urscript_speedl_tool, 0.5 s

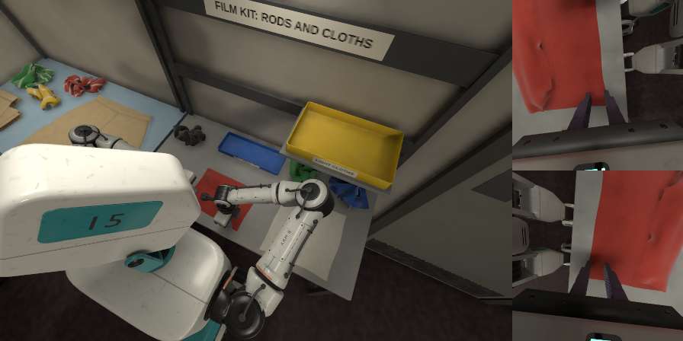R -111 956 299, 0 100 0, 44 0 90, 30. L -299 955 394, 0 100 0, -44 0 -90, 30. Base. Camera 973, -1 87 49, 100 1 0

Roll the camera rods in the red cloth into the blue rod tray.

speedl(in_tool([0.000, 0.000, 0.006, 0.00, 0.00, 0.00]), a=5) # right
rq_move(195) # right
speedl(in_tool([-0.001, 0.002, 0.006, 0.00, 0.00, 0.00]), a=5) # left
rq_move(195) # left
set_base([0.000, 0.000, 0.000])
